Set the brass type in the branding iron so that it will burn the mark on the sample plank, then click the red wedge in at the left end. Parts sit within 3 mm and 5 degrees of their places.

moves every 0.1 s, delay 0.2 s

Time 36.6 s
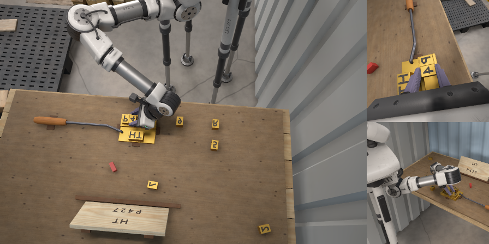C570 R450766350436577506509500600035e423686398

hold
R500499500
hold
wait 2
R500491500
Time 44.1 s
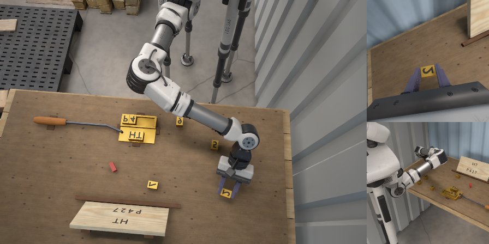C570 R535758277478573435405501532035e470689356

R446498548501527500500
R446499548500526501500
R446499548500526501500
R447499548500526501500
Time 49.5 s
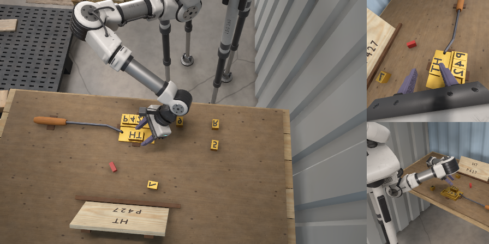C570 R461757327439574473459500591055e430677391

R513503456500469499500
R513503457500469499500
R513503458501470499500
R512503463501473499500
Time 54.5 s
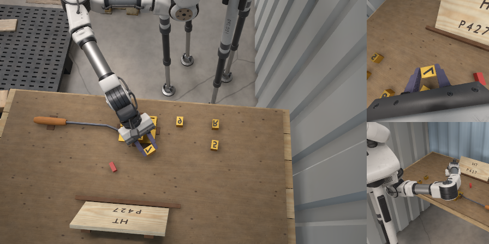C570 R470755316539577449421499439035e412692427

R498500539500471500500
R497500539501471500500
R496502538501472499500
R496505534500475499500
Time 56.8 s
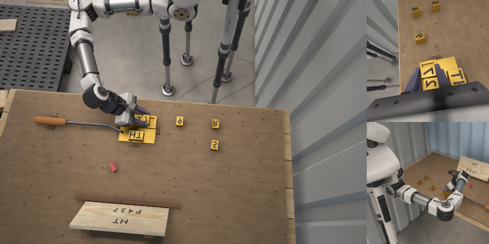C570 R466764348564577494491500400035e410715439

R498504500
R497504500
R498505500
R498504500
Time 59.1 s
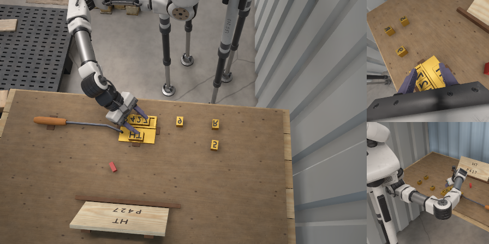C570 R461756338554577466446501416055e410706445

R489502480500531500500
R489501480500530500500
R489501481500530500500e509457483
R488501482500531501500e506475482
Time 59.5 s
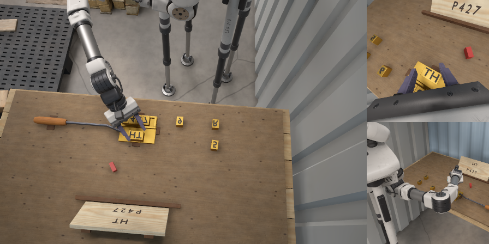C570 R457757331537578449419500442055e411694446

R488502483500531500500e502493482
R486501482500531500500e500503478
R487501483501531500500
R487501483501531500500
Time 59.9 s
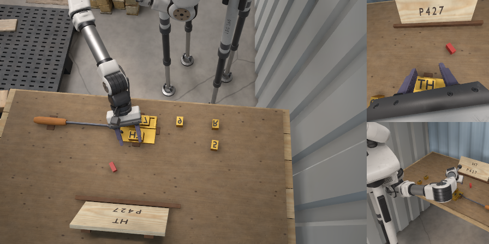C570 R452757324512578439402500481055e413684439

R487501484500531500500
R488501485500531500500
R488501485500531500500
R489501486501531500500
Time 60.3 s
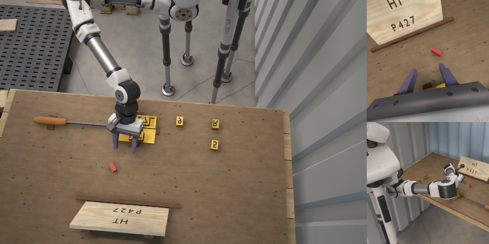C570 R447758317486579440403501524055e413687428

R488502486501531500500
R489501487501530500500
R491501489500527500500
R493501491500523500500
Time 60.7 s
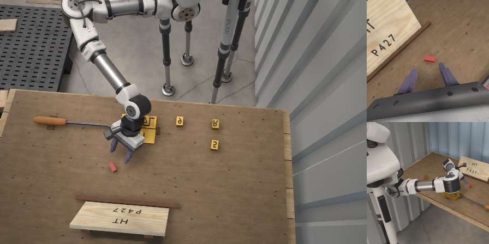C570 R441759310460580455426500567055e416689412

R495501493500517500500
R497500495500511500500
R498500498500506500500
R499500499500503500500
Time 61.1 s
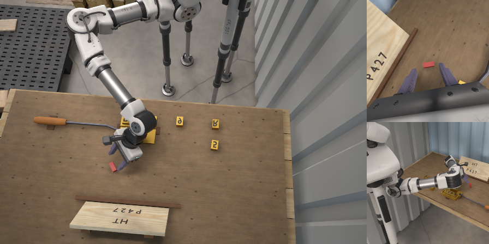C570 R439759307448580469449500586055e421691399

hold
hold
hold
R496505498
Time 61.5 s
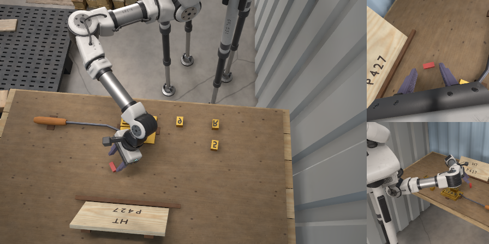C570 R438759306447580471452500588055e422692397

R492510496
R492517495
R494520496
R497519498
R498514500
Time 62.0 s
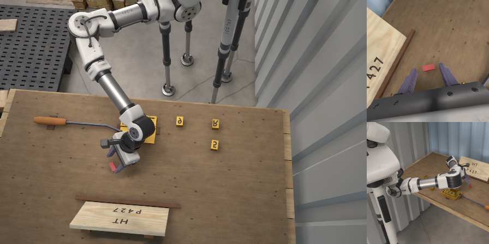C570 R436763305447580471452500588055e422694397

R500507500
hold
R500500500
Re501496499
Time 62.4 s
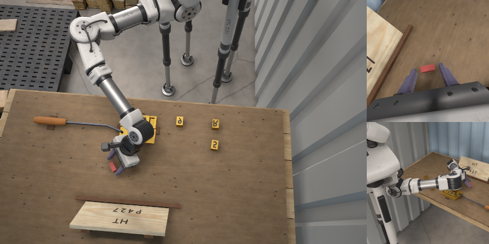C570 R435769304447580471452500588055e422697396

hold
hold
R500501500500500500460
R500500500500500500460
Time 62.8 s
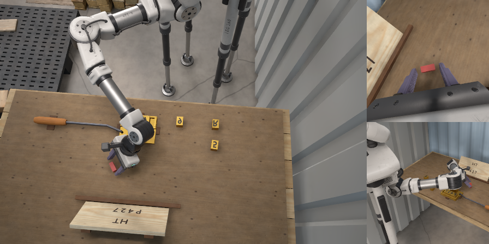C570 R435769304447580471452500588055e422696396

R500500500500500500460
hold
hold
R500500500500500500460
R500500500500500500490
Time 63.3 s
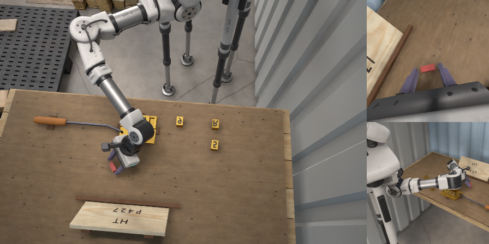C570 R435769304447580471452500588043e422696396

R500500500500500500490
R500500500500500500490
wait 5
R500491500
R502481502
R507470509500503500500
R515466519500507500500
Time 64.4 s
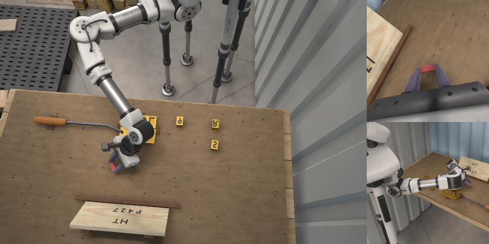C570 R435768304447580471452500588034e422696396

R527473532501513500500
R536484544501517500500
R541494550500520501500
R542499551500521501500e513483486
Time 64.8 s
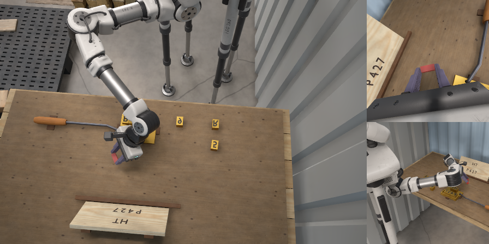C570 R441756312445580476461501592034e422689397

R543501551501521500500e516483482
R542502551501520500500e517484482
R538506546501518500500e517487482
R530510537500515501500
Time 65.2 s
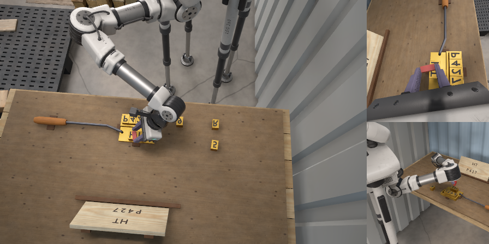C570 R458755332440580492488501599034e427684392

R519513522500510500500
R509515510
R502511503
R501506501
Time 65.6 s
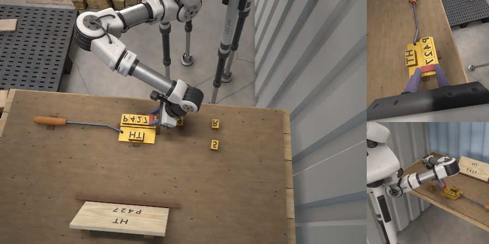C570 R471758347439579504508501600034e432682386

hold
hold
R500500500
hold
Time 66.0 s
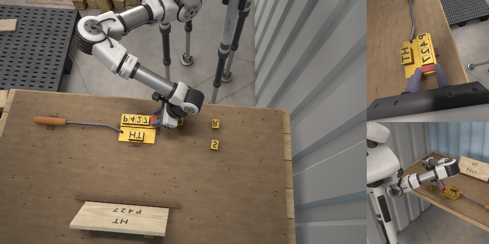C570 R471761348440580505509500600034e432684385

hold
R499500500
R498501500500501500500
R497502500
R497503501
R498503501
R499504500
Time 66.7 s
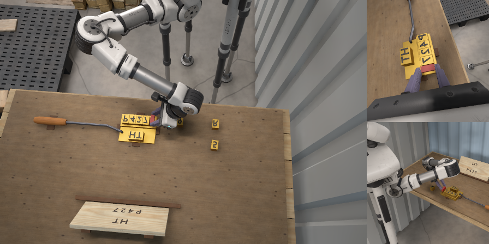C570 R471762348440580506510500600034e432684385

R500505500
R500506500
R500506500
R500505500
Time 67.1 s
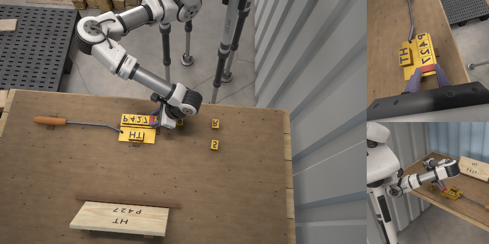C570 R470763348440580506510500600034e432685385

R500504500
R500504500
hold
hold
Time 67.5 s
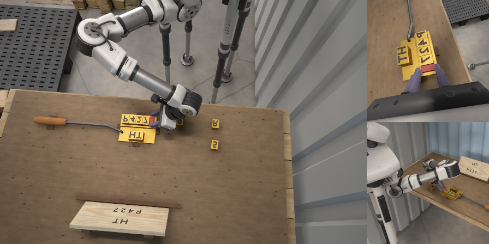C570 R470766348440580506510500600034e432686385

R500502500
R500504500
R500505500
R500506500
R500507500
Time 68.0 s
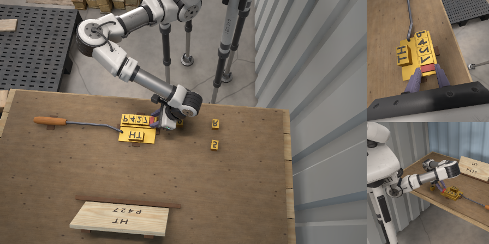C570 R470766348439579506510501600034e432686384

hold
R500507500
hold
hold
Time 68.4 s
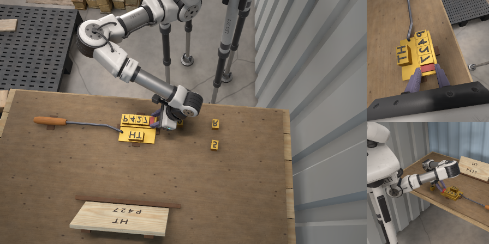C570 R470766348439579505510501600034e432687384

hold
R500502499500500499500
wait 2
R500500500500500499500
hold
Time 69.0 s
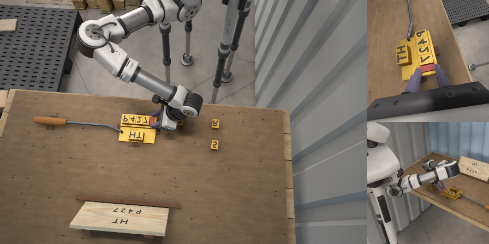C570 R470767348439579506510501600034e432687384

hold
hold
R500500499500500499513
hold
R500500499500500500500
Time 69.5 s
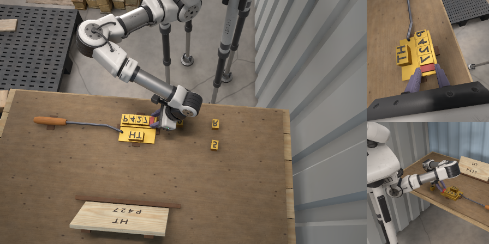C570 R470767348440579506510500600034e432686384

hold
R500500500
hold
R500496500
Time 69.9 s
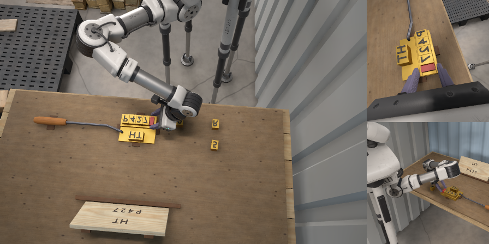C570 R470767348440580506510500600044e432686384

R500489500
R501480500
R501472501
R502464500501500500532
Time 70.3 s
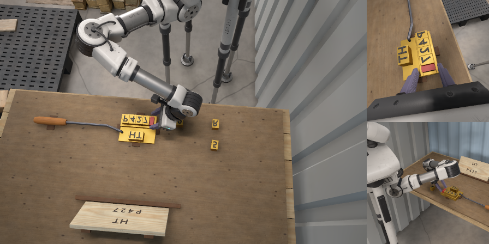C570 R470765348440580506510500600047e432685385

R503458500
R504458500
R504462500
R503470500
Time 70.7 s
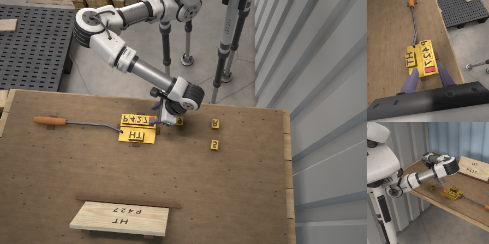C570 R471753348440580506510500600047e432677388

R502479500
R502487500
hold
hold
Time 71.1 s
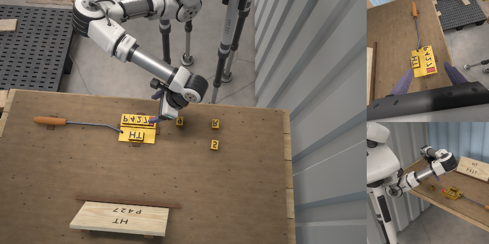C570 R472737348440580506510500600079e434670391

hold
hold
hold
hold
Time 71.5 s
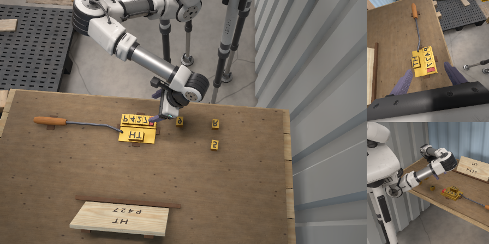C570 R473736348440580506510499600079e434670391

hold
hold
hold
hold
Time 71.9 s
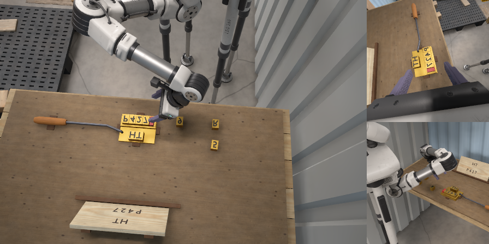C570 R473736348440580506510500600079e434670391

hold
hold
hold
hold
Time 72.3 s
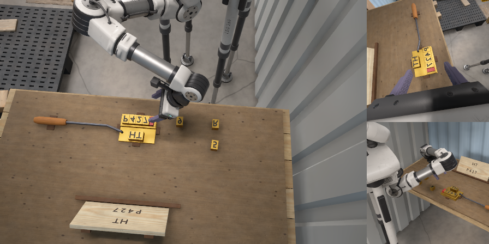C570 R473736348440580506510500600079e434670391

done
